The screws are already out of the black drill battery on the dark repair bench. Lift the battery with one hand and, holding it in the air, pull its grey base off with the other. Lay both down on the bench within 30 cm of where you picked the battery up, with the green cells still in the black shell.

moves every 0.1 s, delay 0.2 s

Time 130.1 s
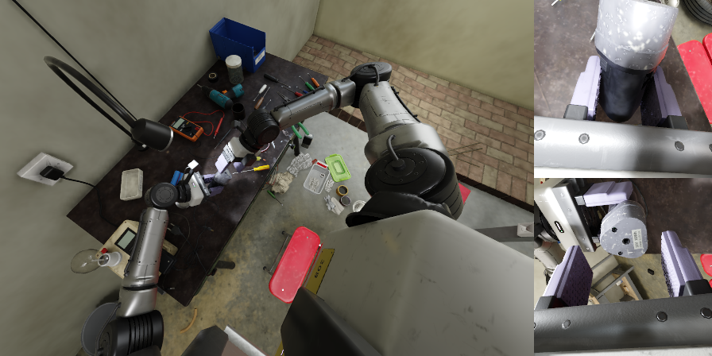C569 R467636307437567461557574535068e572598356 L456652300569559542552500415038e427624199

R487514491500501501500
R483518489e482517496
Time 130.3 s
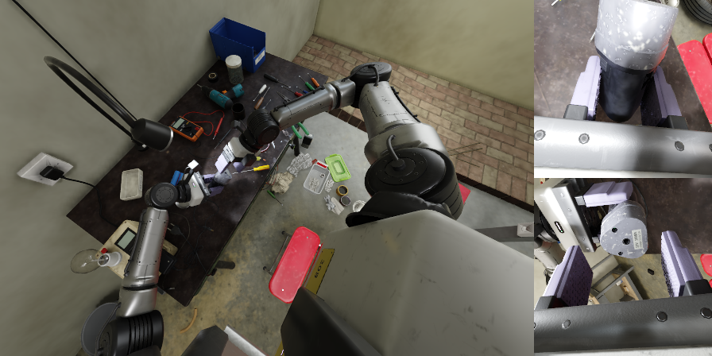C569 R467636307437567461557574535068e572598356 L456652300569559542552500415038e426624199

R485516490
R489511494500500500460
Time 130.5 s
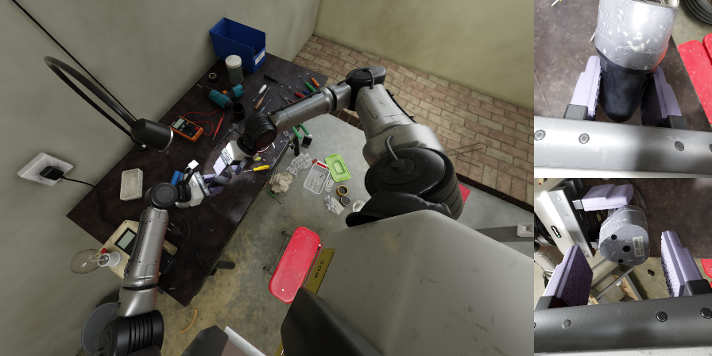C569 R465639305436567461557574535068e569601355 L456652300569559542552500415038e426624199

R495506498500500500460
R498503499500500500460
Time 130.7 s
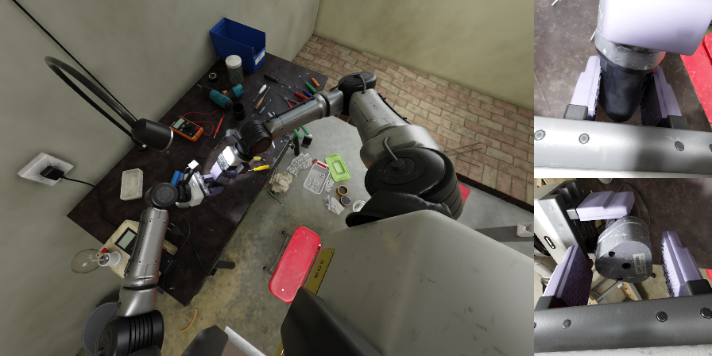C569 R461643303436566462557575534068e565605354 L456652300569559542552500415038e427624199

hold
hold
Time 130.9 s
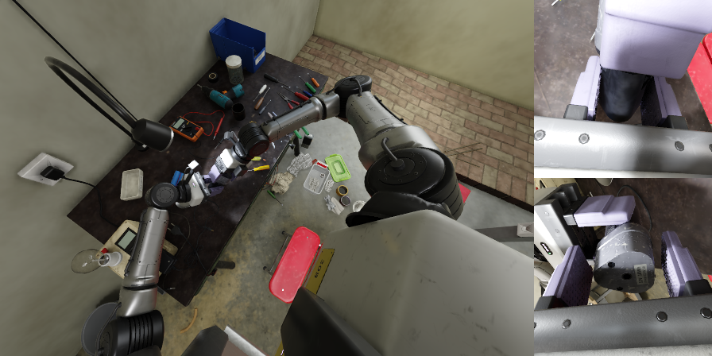C569 R460644302436566461557575534068e564606354 L456653300569559542552500415038e427624199

hold
R500499500500500500460
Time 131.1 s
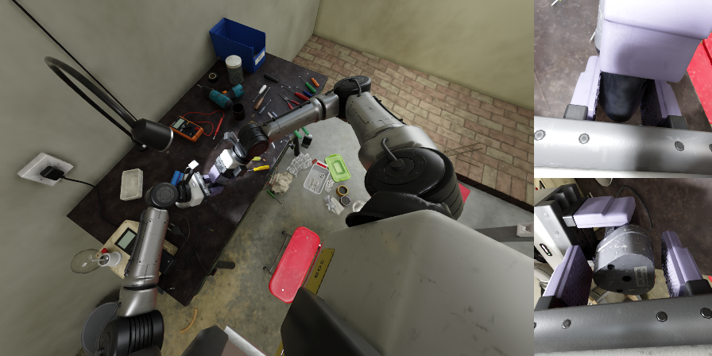C569 R460644302436566462557575534068e563607354 L456653300569559542552500415038e427624199

R500500500500500500460
R500499500500500500490
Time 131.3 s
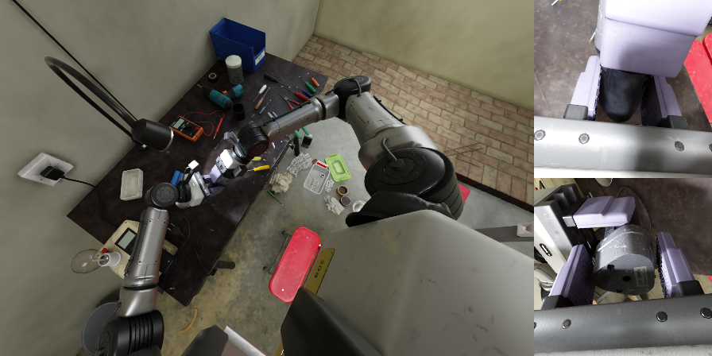C569 R460644302436566462557575534055e563607354 L456652300569559542552500415038e427624199

R500500500500500500490
R500500500500500500490
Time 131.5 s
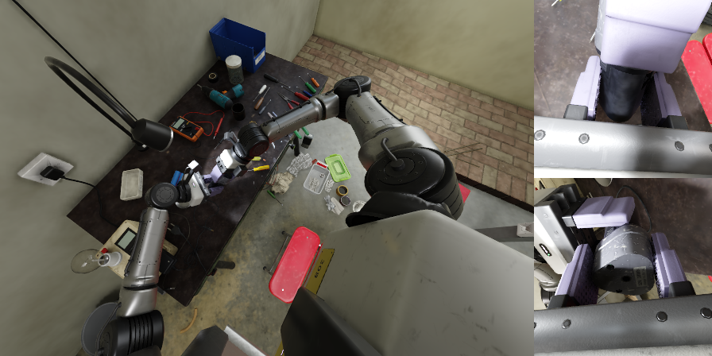C569 R460644302436567462557575534051e563607354 L456652300569559542552500415038e427624199

hold
R500499500
R502498501
R504495503
